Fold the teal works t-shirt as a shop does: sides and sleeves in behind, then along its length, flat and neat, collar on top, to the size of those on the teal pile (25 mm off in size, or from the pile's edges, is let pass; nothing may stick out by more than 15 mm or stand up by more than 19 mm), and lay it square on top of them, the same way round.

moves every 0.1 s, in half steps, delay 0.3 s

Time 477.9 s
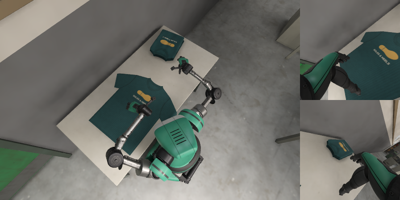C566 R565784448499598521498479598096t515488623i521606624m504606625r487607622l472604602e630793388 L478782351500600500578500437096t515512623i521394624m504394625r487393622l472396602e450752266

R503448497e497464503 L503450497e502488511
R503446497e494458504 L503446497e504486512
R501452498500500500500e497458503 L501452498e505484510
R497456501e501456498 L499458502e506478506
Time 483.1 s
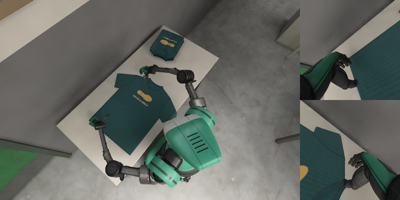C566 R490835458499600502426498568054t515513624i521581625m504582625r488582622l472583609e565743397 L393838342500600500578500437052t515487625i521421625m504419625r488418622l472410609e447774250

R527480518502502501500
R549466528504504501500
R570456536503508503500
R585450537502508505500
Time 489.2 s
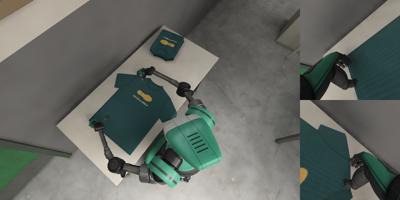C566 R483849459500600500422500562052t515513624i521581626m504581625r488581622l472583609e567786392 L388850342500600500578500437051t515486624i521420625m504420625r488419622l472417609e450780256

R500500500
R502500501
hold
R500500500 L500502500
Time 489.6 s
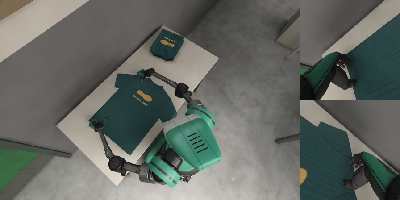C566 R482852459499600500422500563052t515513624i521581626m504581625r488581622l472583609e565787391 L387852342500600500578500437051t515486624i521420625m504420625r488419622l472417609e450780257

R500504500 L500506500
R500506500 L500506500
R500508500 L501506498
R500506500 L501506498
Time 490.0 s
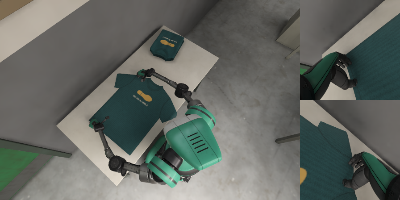C566 R482853459499600500422500563052t515513624i521581626m504581625r488581622l472583609e565787391 L387853342500600500578500437051t515486624i521420625m504420625r488419622l472417609e450781257

R500506500 L500506500
R500506500 L500506500
R500506500 L500506500
R501506498 L500506500
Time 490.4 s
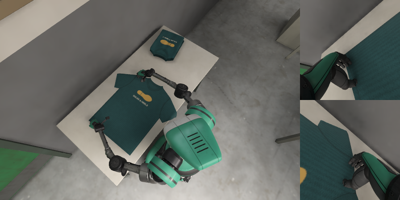C566 R482854459499600500422500563052t515513624i521581626m504581625r488581622l472583609e564787391 L387854342500600500578500438051t515486624i521420625m504420625r488419622l472417609e451781258

R501506498 L500506500
R500506500 L500506500
R500506500 L500508500
hold
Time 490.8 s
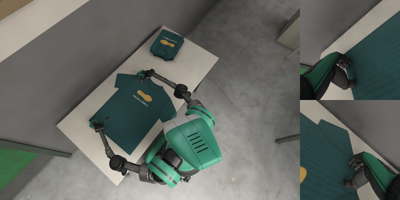C566 R482856459499600500422500563052t515513624i521581626m504581625r488581622l472583609e563788390 L387855342500600501578501438051t515487624i521420625m504420625r488419622l472417609e451782258

hold
R499504502
Li500499500m499499500
R500506500
Lt500500501
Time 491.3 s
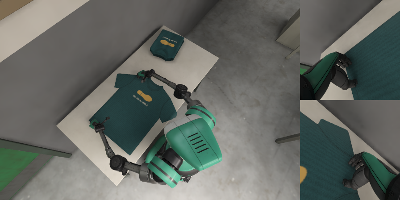C566 R482856459499600500422499563052t515513624i521581625m504581625r488581622l472583609e562788390 L387856342499600501578501438052t515487624i521420625m504420625r488419622l472417609e451782258

hold
R500508500t500504500i500498500m500499500r500495500l500495500 Lt500496500i500502500m500501500r500505500l500505500
Rt501513498i500493499m500496499r500494500l500494500 Lt501488499i500506500m500503500r500506500l500506500
Rt501523496i500488498m500494499 Lt501479496i500511499m501505499
Rt501523495i500488498m500493499r500496500l500497500 Lt502478495i500512498m501506499r500504500l500504500
R499506502t501516497i500491499m500494500r500495500l500495500 Lt501485497i500510499m500507500r500505500l500505500
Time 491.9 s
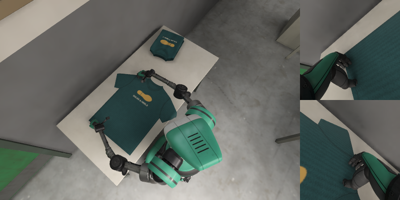C566 R482856459499600500422499563049t515515624i521579625m504580625r488577622l472579609e562788390 L387855342500600501578501438048t515485625i521421625m504421625r488423622l472421609e451782259

R500506500t500504500m500495500r500494500l500493500 Lt500497500i500505500r500507500l500506500
Rt499496502i500498501m500497501r500494500l500493500 L503508497t499504502r500506500l500506500
R503506499501500498500t499494503r500495500l500495500 Lt499505502m500502500r500506500l500506500
R502508501t499494502m500499501r500496500l500496500 L501508498t499505501
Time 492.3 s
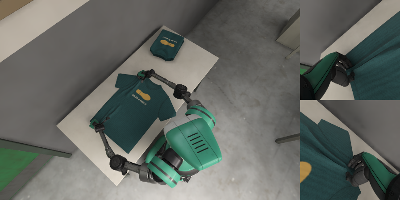C566 R482857459499600500422499563018t516537620i521568624m504571624r488571622l472573609e562788390 L387856342499600501578501438019t517465621i521432624m504428624r488429622l472427609e451782259

Rt500495502r500496500l500497500 Lt499504501i500500501r500503500l500503500
Rt500495501i500501500r500499500l500499500 Lt499504501r500501500l500501500
R503510499t500492502i500504501m500502501r500504500l500504500 Lt500506502i500497501m500498501r499496500l500496500
Rt499488502i500507501m500505501r500509500l500509500 Lt500509501i500493500m500496501r500491500l500491500
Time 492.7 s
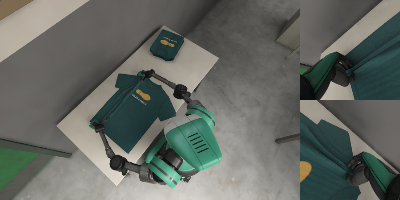C566 R482857459499600501422499563021t516532623i521567625m504569625r488565622l472567609e562788390 L387856342499600501578501438024t515470623i521433625m504430624r488435622l472433609e451782259

Rt499488502i500507501r500509500l501509500 Lt500509501m500495501r500490500l500490500
Rt499488501i500506500m499505500 L501510498t500509500i500492500
R502510501t500489501i500505500m499504500 Lt500508501m500496501
Rt500489500l500501500 Lt500508501i500496501
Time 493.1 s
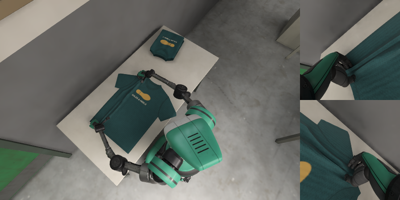C566 R482856459499600501422499563031t515526624i521572625m504572625r488573622l472575609e562788390 L387856342499600501578501438033t515476624i521429625m504428625r488427622l472425609e451782259

Rt500490500 Li500497501m500497501
Rt500501500i500499500r500496500l500496500 Lt500498500i500499500m500499500r500504500l500504500
Rt501514498i500494499m500497499 Lt501489498i500504499m500503499r500506500l500506500
Rt502527495i500488498m501494499l500496500 Lt501481497i500508499m500505499
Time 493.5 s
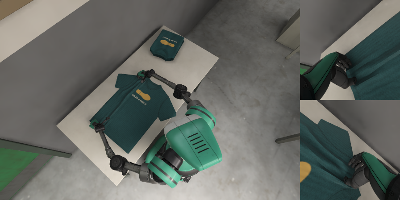C566 R482856459499600500422499563043t515518624i521576625m504576625r488575622l473577609e562788390 L387856342499600501578501438042t515482624i521424625m504425625r488424622l472423609e451782259

Rt503535489i500483496m501491498 L500508500t502475494i500512498m500507499
Ri500486497m500492499r500498500l500498500 Lt502475492i500514497m500508498r500502500l500502500
Rt501510497i500492499r500495500l500496500 L503508499t501486495i500511498m500507499r500504500l500504500
Rt499496504i500498501m500498501r500494500l500494500 Lt500499500i500504500m500504500r500505500l500505500
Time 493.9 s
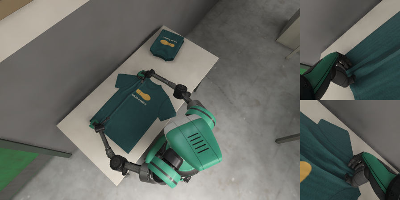C566 R482857459499600501422499563012t517541620i521566623m504570624r488571622l473573609e562788390 L387856342499600501578501438020t516465622i521431624m504430624r488430622l472428609e451782259

R503508499t499492504i500500501r500494500l500494500 Lt499506503i500501501m500502501r500505500l501505500
Rt499491504m500499501r500495500l500495500 L501508498t499507503i500500501r500504500l501504500
Rt499492503i500501501r500496500l500496500 Lt499507503r500503500l500503500
Rt499494503i500502501 L501510498t499506503i500499501r500503500l500502500
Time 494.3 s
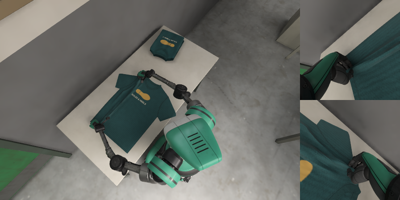C566 R482857459499600501422499563003t517545619i521562624m504565624r488565622l472567609e562788390 L387856342499600501578501438007t516458620i521436624m504435624r488435622l472433609e451782258

Rt499494502i500503501m500501501 Lt500505502i500498501m500500501l500502500
Rt499494502r499500500l500501500 Lt500504501r500501500l500501500
Rt499491502i500505501m500502501r500504500l500504500 Lt500506501i500496501m500498501r500496500l500497500
Rt499488502i500506501m500504501r500507500l500507500 Lt500509501i500495501m500496501r500493500l500493500
Rt500487502i500506501r500508500l500507500 Lt500509501i500494501m500495501r500492500l500492500
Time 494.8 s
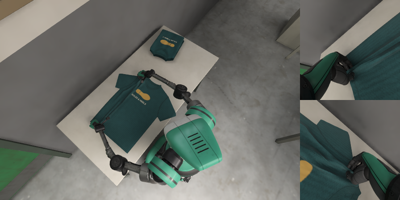C566 R482857459499600501422499563010t516538622i521562624m504565624r488561622l472563609e562788390 L387856342499600501578501438014t515465623i521437625m504435625r488439622l473437609e451782258

Rt500487502i500506501m500504501r500505500 Lt500509501i500494501
Rt500488502m500504501 L500510500t500508501i500494501m500496501
R501510498t500489502i500504501 Lt500507501m500496501
Rt500490502 Lt500506501i500495501
